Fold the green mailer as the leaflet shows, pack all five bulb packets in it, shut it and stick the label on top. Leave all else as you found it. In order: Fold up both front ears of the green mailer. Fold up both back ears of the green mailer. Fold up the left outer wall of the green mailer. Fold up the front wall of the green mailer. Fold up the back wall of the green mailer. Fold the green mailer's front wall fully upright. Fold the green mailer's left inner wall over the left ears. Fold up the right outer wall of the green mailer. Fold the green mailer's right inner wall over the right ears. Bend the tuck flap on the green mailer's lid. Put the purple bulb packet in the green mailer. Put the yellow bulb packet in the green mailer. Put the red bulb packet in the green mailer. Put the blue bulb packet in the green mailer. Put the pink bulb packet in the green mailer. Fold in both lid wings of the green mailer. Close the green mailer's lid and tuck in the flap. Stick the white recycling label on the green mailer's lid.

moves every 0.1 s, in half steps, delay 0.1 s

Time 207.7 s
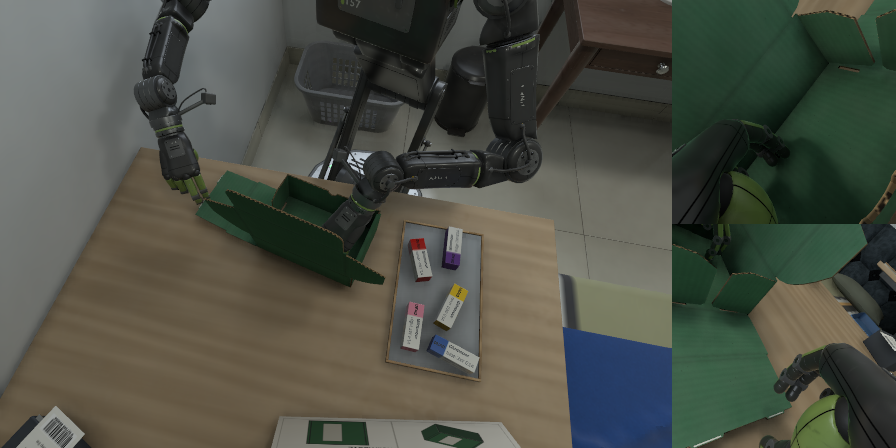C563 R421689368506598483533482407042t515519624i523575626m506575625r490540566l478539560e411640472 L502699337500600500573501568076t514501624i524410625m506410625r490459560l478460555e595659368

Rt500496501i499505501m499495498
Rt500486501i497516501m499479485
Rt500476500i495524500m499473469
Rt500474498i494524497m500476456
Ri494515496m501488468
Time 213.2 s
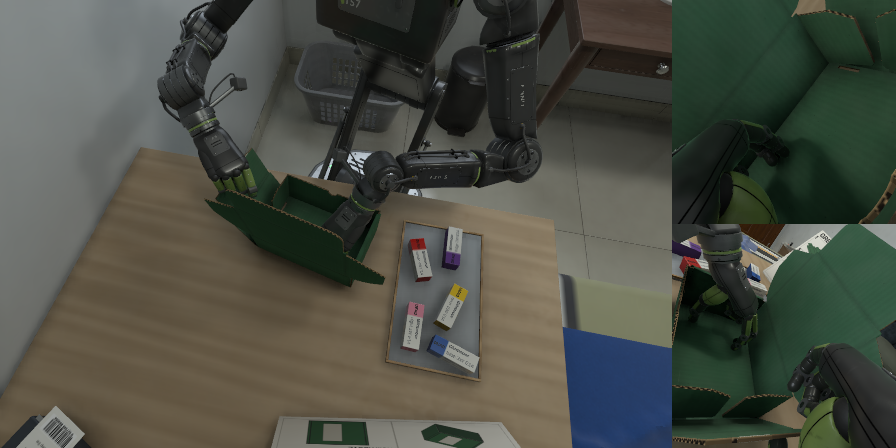C563 R454668355512598482558479421027t515518607i517575608m506543574r490541565l479539559e422651451 L502699337500600499573501568077t514502624i523410625m506410625r490460564l478461558e595659368

R564492474501484498500
R562498475501484498500t502502499 Lt501495501
R556504477501486498500t503502499r500499502
R551508478498488495500
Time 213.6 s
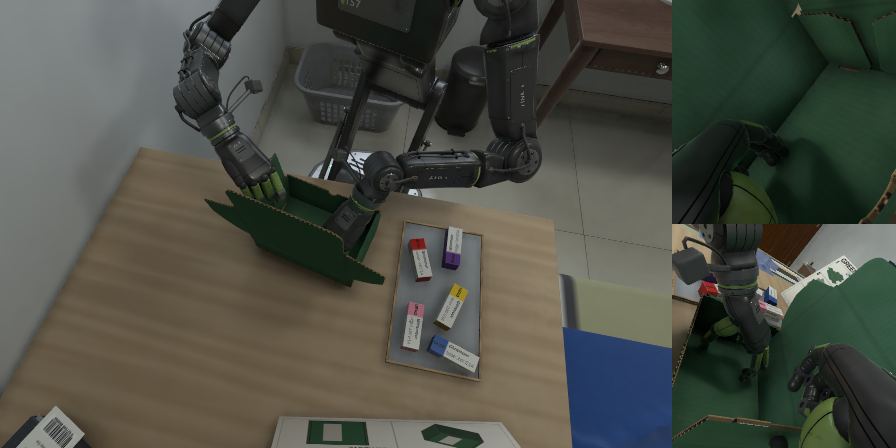C563 R467665350514598485568479430028t514517607i517575608m506543574r490541566l479539560e426651440 L502699337500600500573500568077t514501624i523409625m506410625r490460564l478461558e594659368

R545512482497490492500t504504498r500498501 Lt501494501r500500499l501499499
R526510488498494495500t503503499 Lt501493501i500501500m500500501
R512506495t503503499r500500499 Lr500500498l500499498
Rt502502499
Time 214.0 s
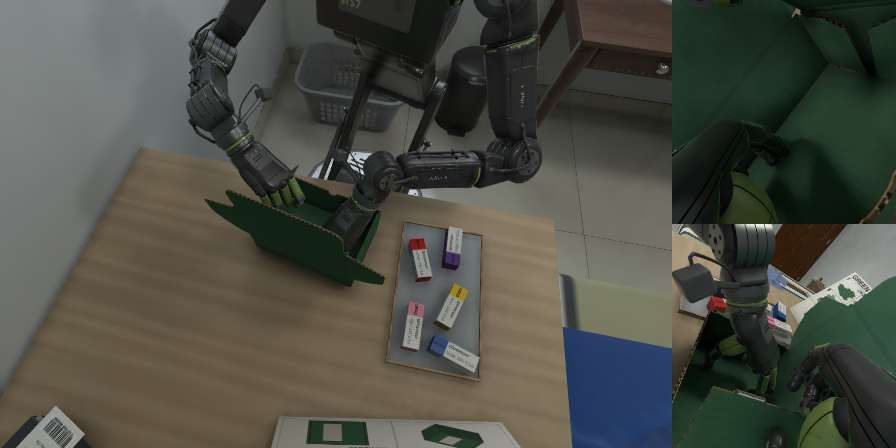C563 R475667347518597484572476435025t517519606i517575608m506544574r490540567l479539560e430652435 L502699337500600500573500568077t514502624i523410625m506410624r490460563l479460557e594659368

R500498500 Lr500499498
R487480507
R476462517502500501500t501500500
R470452521503500504500e479482503
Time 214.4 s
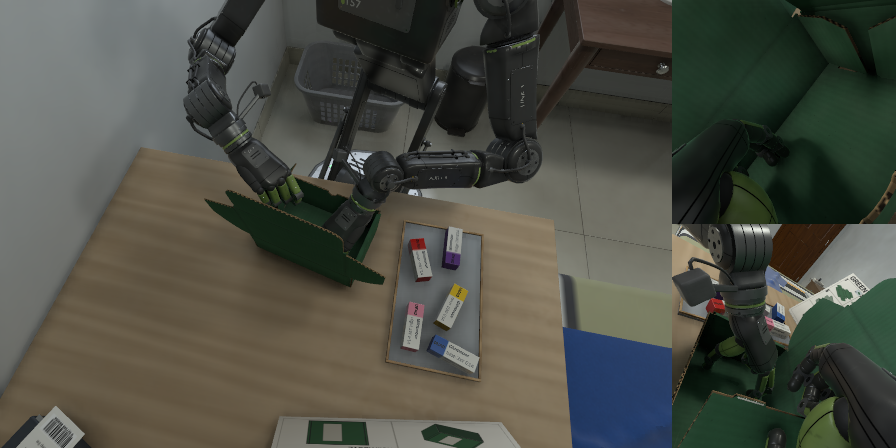C563 R473664348518597484572476435024t518521605i517575608m506544574r490540566l479539560e429651436 L502699337500600500573500568077t514502624i523410625m506410624r490459561l478460556e594659368

R464450522503502504500t500499501
R446454527504506502500t500499501
R429460532502508501500t498498501 Lt501494501
R420468536498512499500
